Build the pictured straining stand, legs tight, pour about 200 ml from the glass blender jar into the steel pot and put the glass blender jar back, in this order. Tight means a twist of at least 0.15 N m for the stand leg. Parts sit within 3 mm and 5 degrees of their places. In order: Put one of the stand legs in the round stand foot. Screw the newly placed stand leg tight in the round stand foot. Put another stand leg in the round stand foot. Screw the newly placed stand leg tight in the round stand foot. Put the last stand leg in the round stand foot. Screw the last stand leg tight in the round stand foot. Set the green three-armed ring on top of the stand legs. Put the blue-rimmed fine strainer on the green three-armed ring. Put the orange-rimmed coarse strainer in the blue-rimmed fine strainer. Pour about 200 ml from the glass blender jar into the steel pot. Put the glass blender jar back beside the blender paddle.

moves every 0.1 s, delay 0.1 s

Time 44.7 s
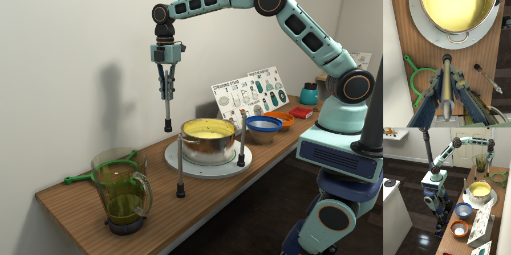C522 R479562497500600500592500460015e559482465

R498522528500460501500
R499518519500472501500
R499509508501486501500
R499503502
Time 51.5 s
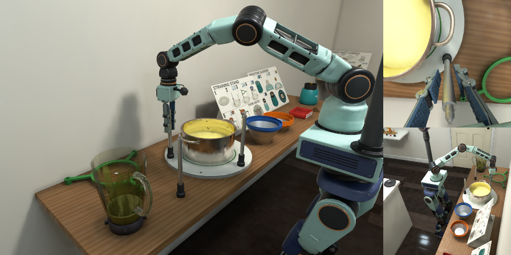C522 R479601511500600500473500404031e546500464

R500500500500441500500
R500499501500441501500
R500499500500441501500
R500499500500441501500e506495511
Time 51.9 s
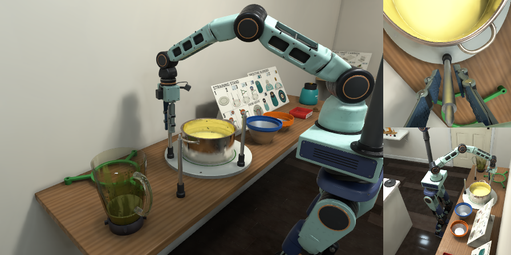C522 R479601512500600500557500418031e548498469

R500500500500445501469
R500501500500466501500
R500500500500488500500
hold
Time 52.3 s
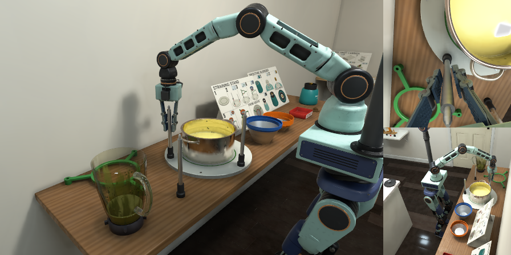C522 R479601512500600500598500479018e550496474

hold
hold
R500499500500505500500
R500500500500525500500
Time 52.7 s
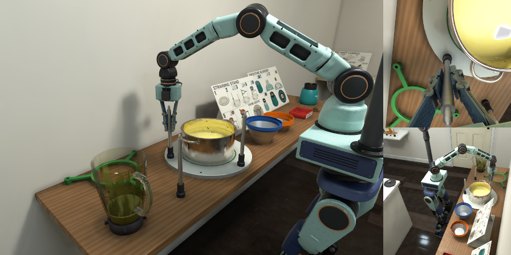C522 R479601512500600500598500481015e550496474

R500500500500547499500
R500500500500558499500e494505485
R500500500500559499500
R499500500500558499500
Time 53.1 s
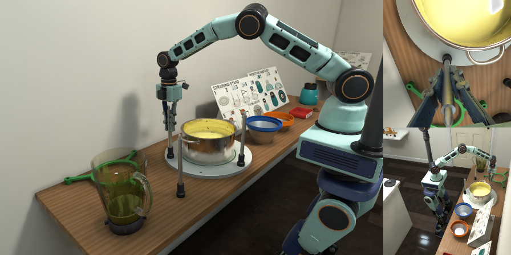C522 R479601511500600500570500428015e549497470

R499500500500559499500
R499500500500559499500e494508487
R499500501499558499500
R499500501499559499500
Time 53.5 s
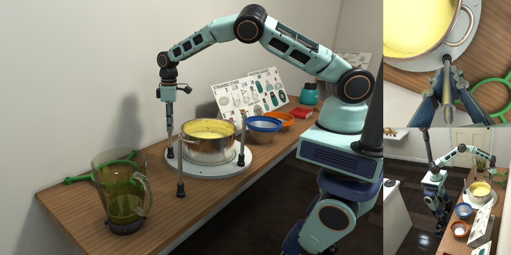C522 R479601511500600500488500401015e546499464

R499500502500559499500e494509489
R499500502500559499500
R499500502500559499500
R500501502500559499500e495510489
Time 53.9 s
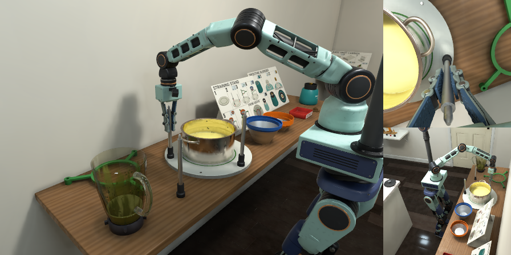C522 R479601511500600499415500448015e544503460

R500501502501559499500
R500501502501559499500
R501501503501559499500
R501501503500559498500e496513491
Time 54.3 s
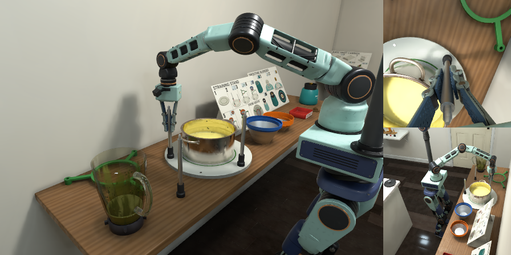C522 R479600511499600500406500534015e542506455

R502501502500560498500
R502501502500559498500
R502501502500559498500
R502501501500559498500e496512493
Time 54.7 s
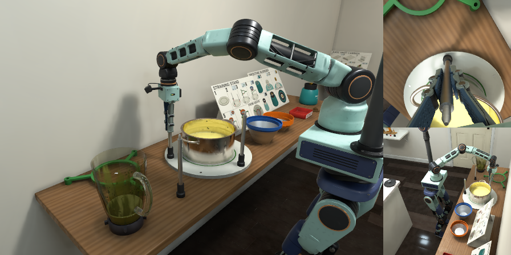C522 R479600511499600500468500595015e541510452

R503501501500555498500
R503501501500534498500
hold
R502501500499502499500
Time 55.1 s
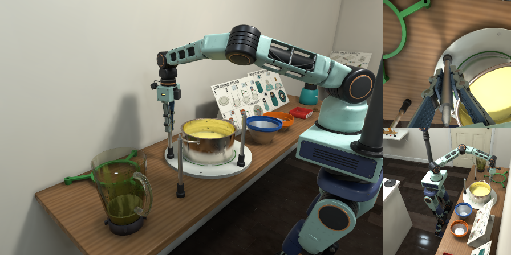C522 R478600511499600500540500592015e539514450

hold
R502501500500499499516
hold
hold
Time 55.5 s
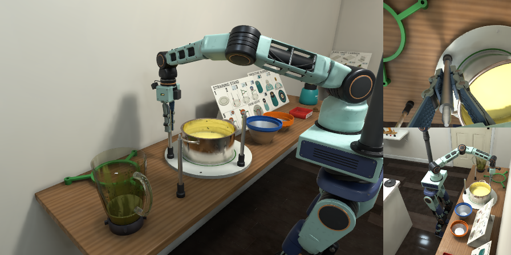C522 R479600511499600501542500591015e539514449

hold
R500500500499496500500
R500500500499475500500
R500500500500453500500e502495503
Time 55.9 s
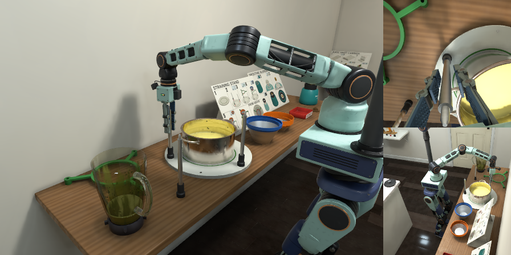C522 R479601511500600500539500592031e539514450

R500500500500443501500
R500500499500441501500
R500499501500441501500e503492506
R500499500500441501500
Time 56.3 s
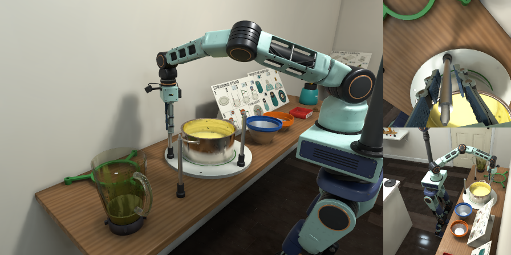C522 R479601511500600500462500592031e540511452

R500500501500441501500
R500499500500441501500
R500499500500441501500
R500500500500441500500e504494507
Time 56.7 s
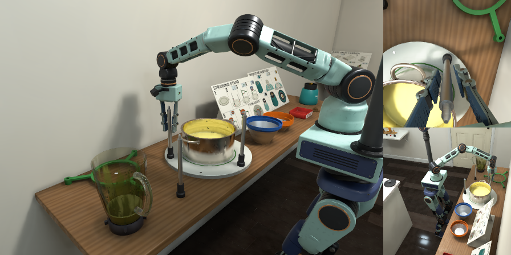C522 R479601512500600500404500528031e542506456

R500500500500441500500
R500500500500441501500
R500499500500442501500
R500499500500441501500e504493509
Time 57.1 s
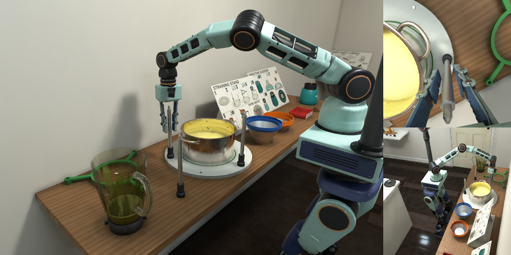C522 R479601511500600500419500442031e544503460

R499499500500441501500
R500500501500441501500
R501500500500441501500
R500499500500442501500
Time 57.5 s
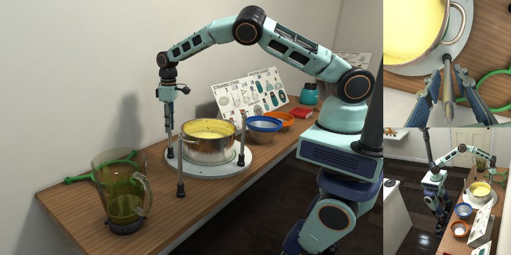C522 R479601512500600500495500400031e546500465

R500500500501442500500e504496510
R500500500501441501500
R500500500500441501500
R500499501500445501469e504498511
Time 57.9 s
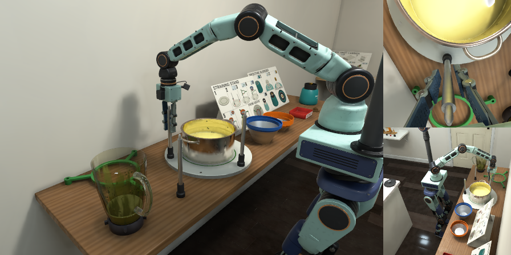C522 R479601511500600500575500433031e549497470

R500500500500466500500
hold
R500500500500499500500
hold
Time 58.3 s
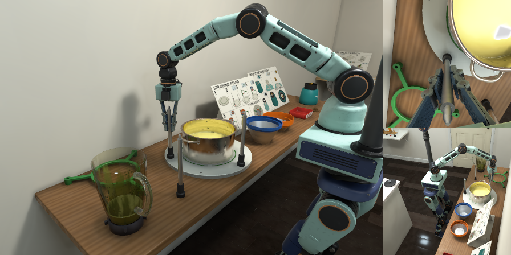C522 R479601511500600500598500480015e550497473

hold
R500500500500504500500
R500500500500525500500
R500500500500547500500
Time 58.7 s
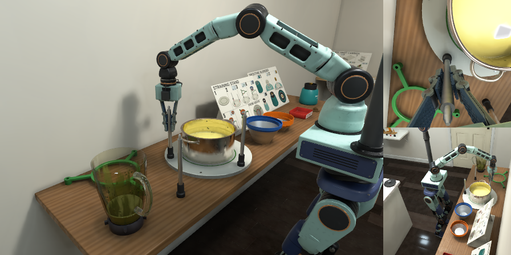C522 R479601511500600500598500478014e550497473

R500500500500557499500
R500500500500559499500
R500500500500559499500e493507486
R500500501499558499500
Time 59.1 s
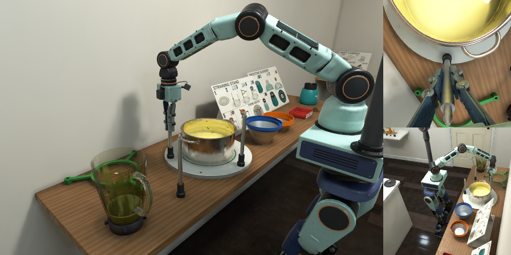C522 R479601511500600500552500415014e548498469

R500500501499559499500
R499501501500559499500
R499501501499559499500e493510488
R500501501499559499500
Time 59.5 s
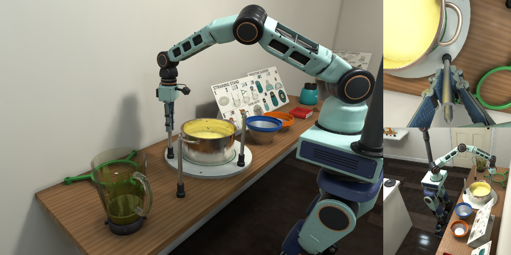C522 R479600511500600500467500406014e546500463

R500501501500559499500
R500501502500559499500
R500501502500559499500e494512491
R500501502500559499500
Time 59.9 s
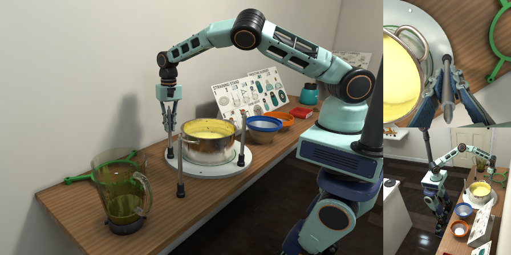C522 R479600511500600500405500468014e544504458

R501501502500559499500
R501501502500559498500e495512491
R501501502500559498500
R501501502500560498500
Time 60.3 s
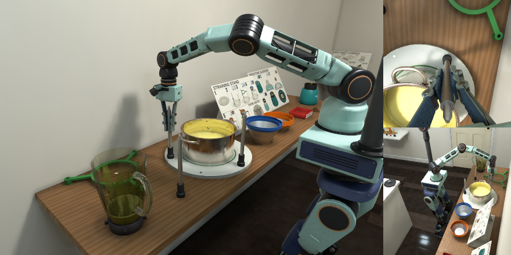C522 R479600511499600500415499553014e542508454

R501501502500559498500
R502501501500559498500e496512493
R502501501500559499500
R502501501500556499516
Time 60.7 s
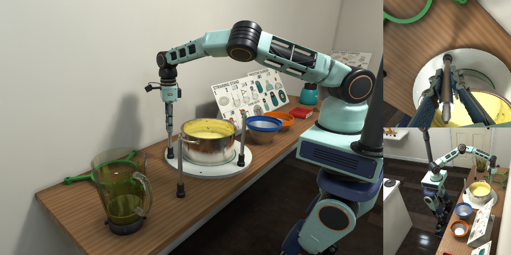C522 R479600511499600500489500599014e540512451

R502501501500534499500
hold
R500501499499501499500
R500501499499496499500
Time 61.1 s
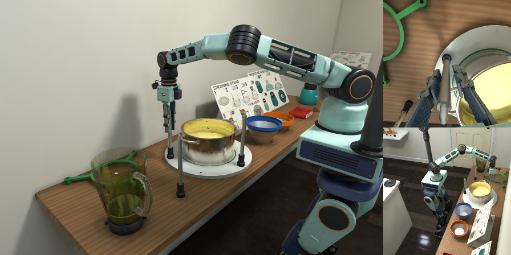C522 R479600512499600501542500591031e540514450

R500501500500475500500e500500501
R500500500500453501500
R500499500500442501500
R500499501500441501500e503491506
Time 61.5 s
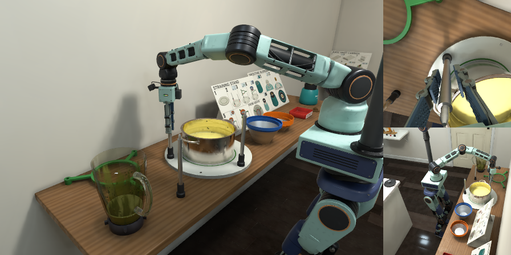C522 R479601511500600500506500600031e540513451

R500500500500441501500
R500500499500442501500
R500499501500441501500
R500499501500441500500e503494507
